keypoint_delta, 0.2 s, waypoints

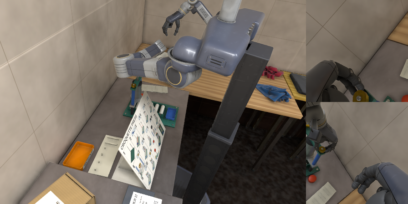R 168 506 1331, 0 100 0, -97 0 -24, 42, tips 15 18 125, 24 76 125, 7 75 125, -10 41 66, -22 39 59. L -4 700 1145, 0 100 0, 83 0 -55, 25, tips 15 -27 125, 24 -66 126, 7 -67 125, -10 -40 66, -21 -39 60. Base. Camera 1744, 7 63 77, 99 -10 0

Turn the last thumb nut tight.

R500500500505500501496500499t500500500i500500501m500500500r500500500l500500500 L500500500484500511514499491t502477491i498510496m499511495r500500497l501500497 B500500500
